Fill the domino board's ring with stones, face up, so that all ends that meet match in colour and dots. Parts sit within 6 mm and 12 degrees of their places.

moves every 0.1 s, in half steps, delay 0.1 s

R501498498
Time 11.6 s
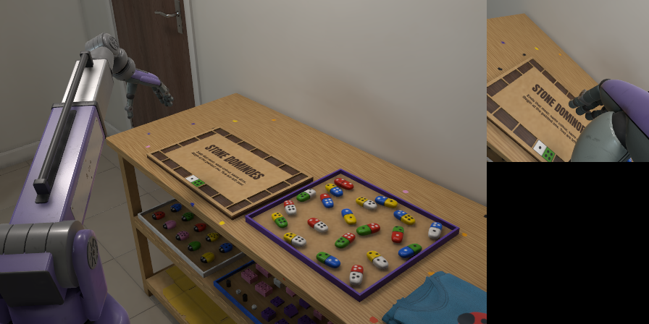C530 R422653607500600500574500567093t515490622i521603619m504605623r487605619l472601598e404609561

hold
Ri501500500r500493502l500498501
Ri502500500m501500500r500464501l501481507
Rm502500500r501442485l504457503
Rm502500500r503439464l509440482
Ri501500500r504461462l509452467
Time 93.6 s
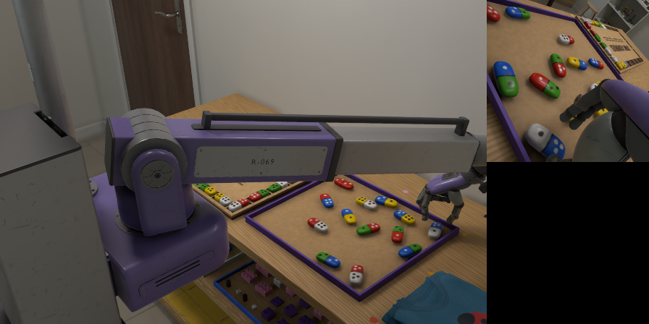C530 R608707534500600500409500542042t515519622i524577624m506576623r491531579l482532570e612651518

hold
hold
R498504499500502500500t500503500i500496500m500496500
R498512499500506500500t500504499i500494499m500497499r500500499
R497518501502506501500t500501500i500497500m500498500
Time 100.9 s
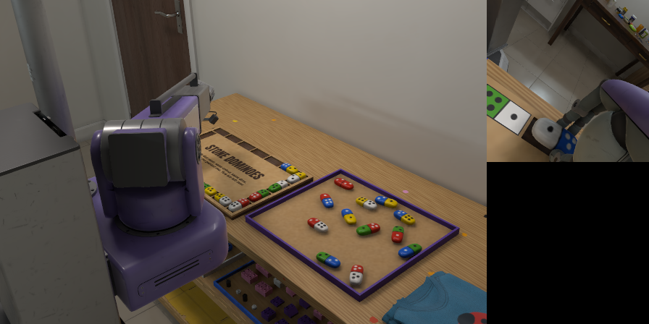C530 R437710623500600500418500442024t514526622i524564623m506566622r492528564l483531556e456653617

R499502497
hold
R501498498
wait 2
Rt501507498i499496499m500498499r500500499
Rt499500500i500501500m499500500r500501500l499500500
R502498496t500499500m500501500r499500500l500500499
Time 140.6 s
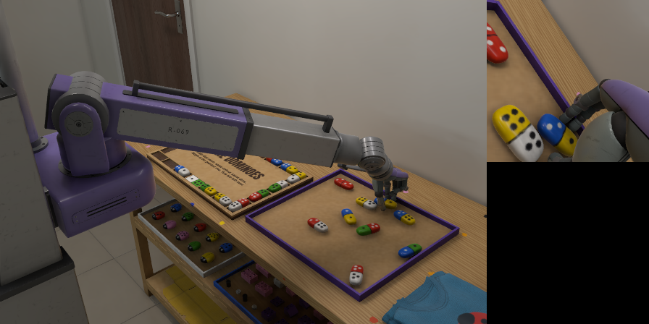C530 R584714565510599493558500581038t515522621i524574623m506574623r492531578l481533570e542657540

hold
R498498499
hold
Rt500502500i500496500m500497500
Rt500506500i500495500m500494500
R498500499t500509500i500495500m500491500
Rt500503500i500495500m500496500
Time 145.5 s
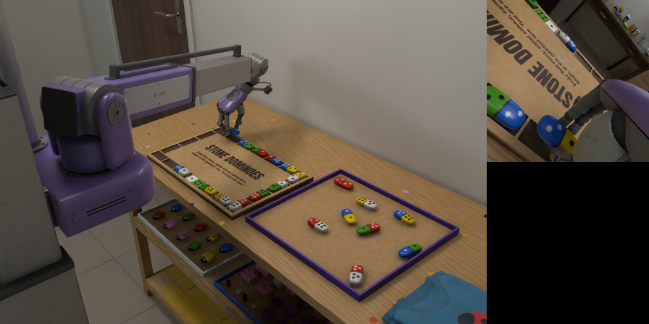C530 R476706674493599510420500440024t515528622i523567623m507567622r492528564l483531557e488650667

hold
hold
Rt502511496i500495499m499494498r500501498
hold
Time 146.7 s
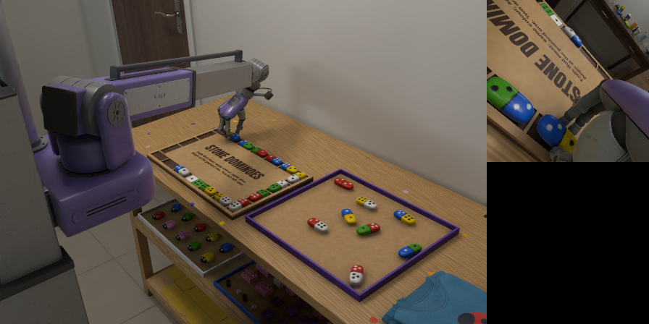C530 R477711675493599510420500440024t516528621i524568623m506567622r493529563l483531557e489655668

hold
hold
R499498497t500506499i500497500m500497500
Rt501500500i500501500m501500500r501500500l501500500
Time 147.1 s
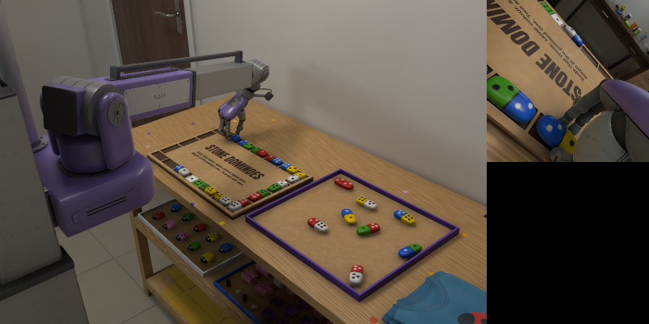C530 R477712675493599510420500440024t515528621i524568623m506567622r492529564l483531557e489655668

R502498496t500499500m500501500r501500500l501500500
R502496496i500501500r500500499l501500500
R499490497t500499500i500501500m499501500r499500500l499500500
R499480497500502500500i500502500m500502500
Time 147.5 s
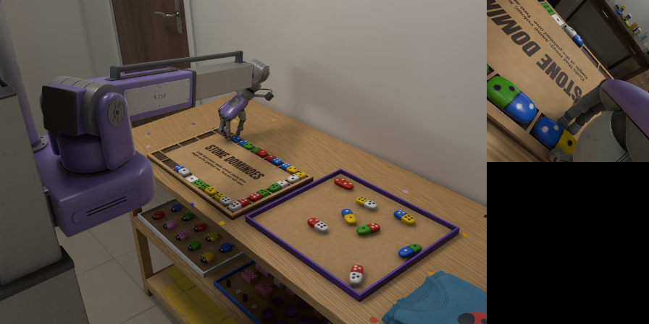C530 R477712675493599510420500440027t515527622i524569623m506568623r493529564l483531556e489655668

R505460491500506500500t500495500i500505500m500506500r499500504l499501504
R510444481500514500500t500491500i500509500m500509500r499501510l500500506
R520446463498528499500t500488500i500511500m500511500l501500510
R532460445498544499500t500490500m500509500r500502508l500501507
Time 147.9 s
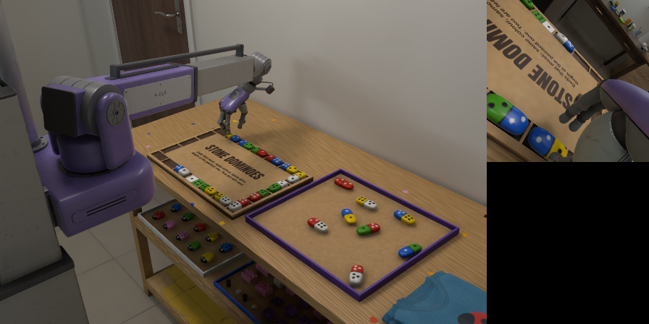C530 R479703672494599510416500446040t515521622i524576623m506575623r491529570l482531561e490649665

R546478425498560499500r500502505l500501508
R553490411498572499500r500501503l500500504
R558496406498578499500r500501502l500501502
R559498404497580501500l500501502
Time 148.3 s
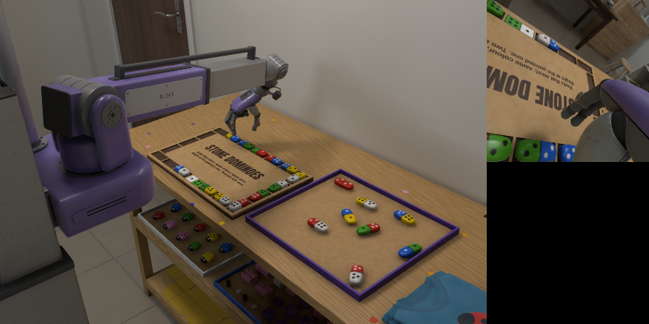C530 R489700656499599510401500488054t515513622i524582623m506582623r491531577l482532569e500644642

R560498403497580501500
R560498403498580499500
R559498404498580499500
R560498403497580501500
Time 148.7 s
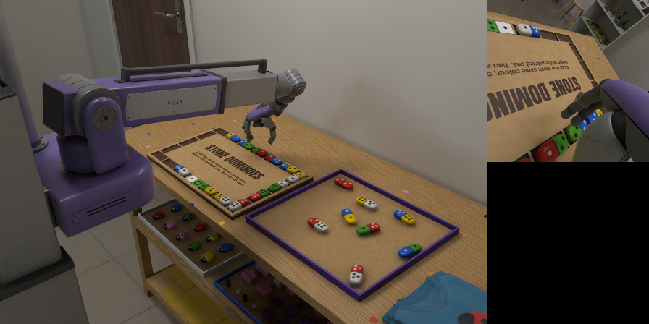C530 R501700637504600508411500546055t515513622i524582623m506582623r491532578l482533570e507644611

R561498404497580501500
R561498404497580501500
R560498405499578502500
R561498404499580502500
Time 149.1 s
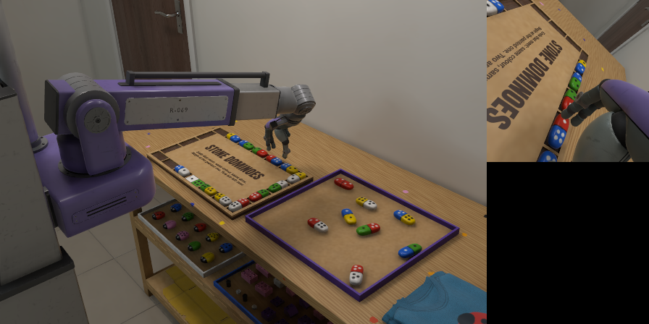C530 R514699616505600503452500588055t515513622i524582623m506582623r491532578l482533570e508643583

R560498405497580501500
R560500405497580501500
R560500405498578499500
R561502404498580499500
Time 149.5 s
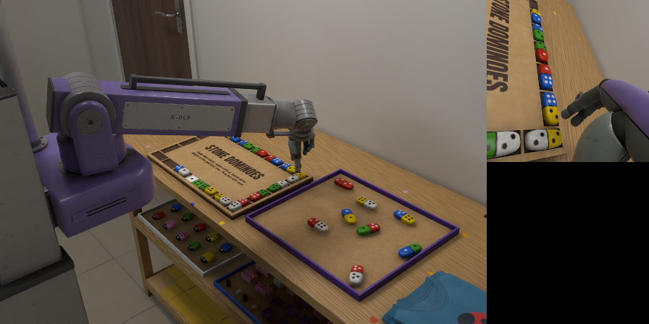C530 R527699596503600500508500600055t515513622i524582623m506582623r491532578l482533570e505643561

R561504404500580500500
R561510404500580500500
R561514404499580502500
R563516405499580502500
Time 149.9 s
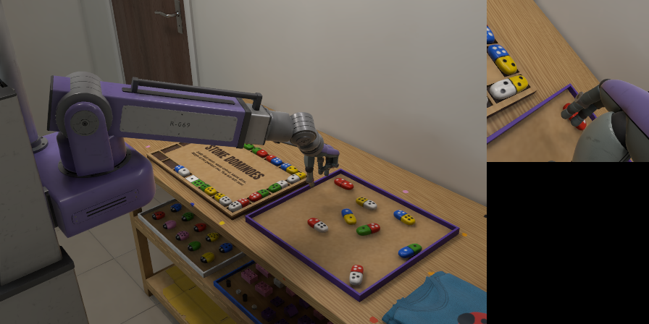C530 R540701576501600499562500578055t515513622i524582623m506582623r491532578l482533570e502643547

R561516408500578500500
R557516415498572499500
R547514430498560499500
R535512448498544499500
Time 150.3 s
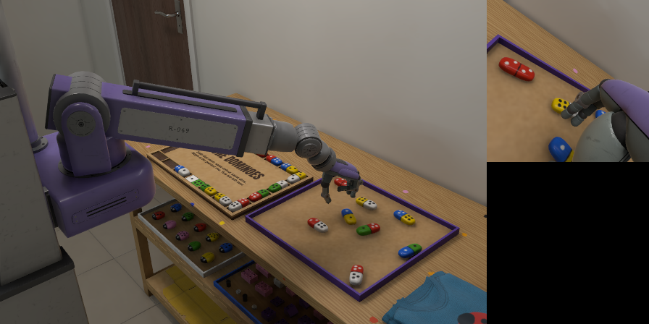C530 R552704558500600501594500535055t515513622i524582623m506582623r491532578l482533570e504646540

R520508468498528499500
R511504483496514498500
hold
hold
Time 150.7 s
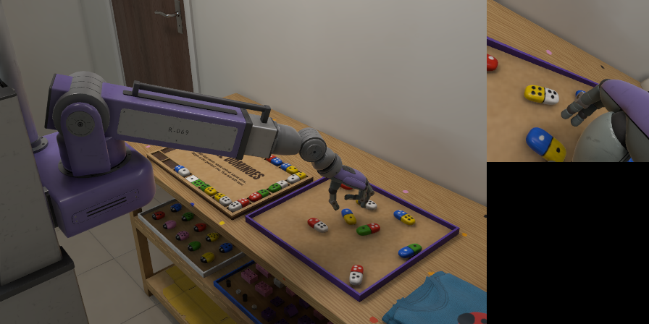C530 R556706551500600500598500517055t515513622i524582623m506582623r491532578l482533570e506648538

hold
R500500500500500500500
hold
R500504500t500502500i500496500m500497500
R499514502500502500500t500506500i500492500m500493500
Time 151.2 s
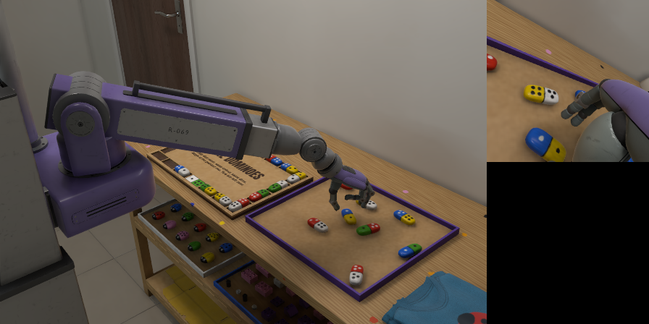C530 R556706552500600500598500517055t515513622i524582623m506582623r491532578l482533570e506648539

R499526502t500509500i500490500m500490500
R500532500499502502500t500510500i500489500m500489500
R500532500i500489500m500489500
R500526500500502500500t500505500i500495500m500495500
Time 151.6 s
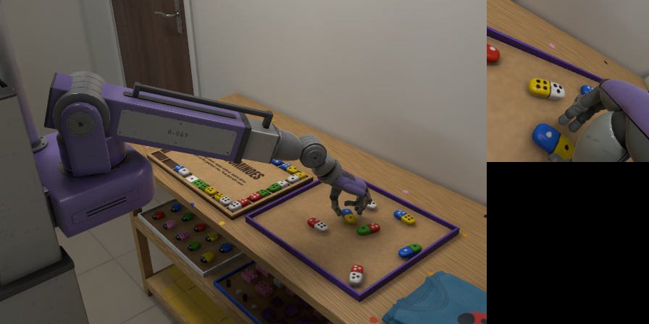C530 R556711552500600500599500516037t515521622i524572623m506572623r491532578l482533570e506652539

R499516502t500505500i500496500m500495500
R498506499t500503500
Rt500500499m500499500
Rt501505499i499496499m500497499r500499498l501499499
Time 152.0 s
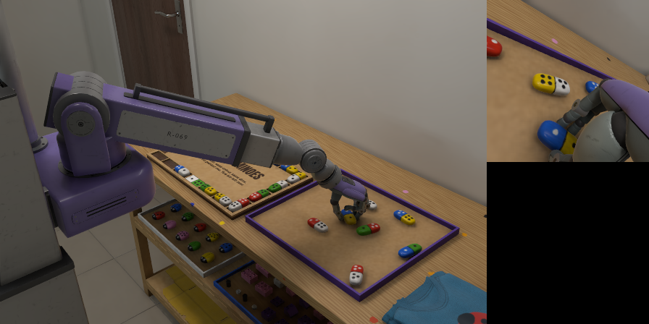C530 R556715552500600500599500515026t515525622i524566623m506566623r491532578l482533570e507655540

R500500500t501509498i499494499m500495498r500499496l501499496
Rt501511497i499493498m500494497l502499496
Rt501513497m500493498r500499496l502499496
Ri499493499r500499496l502500496
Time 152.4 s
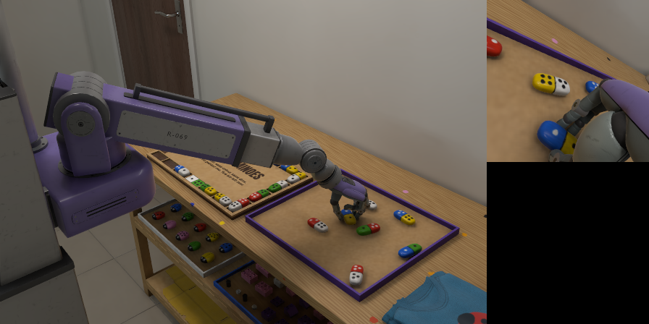C530 R556715552500600500599500515024t515525622i524564623m506565622r492531575l483532566e507655540

Rr500499496l501499496
R499500502r500499496l501499496
R499502502r500499496l500499496
hold
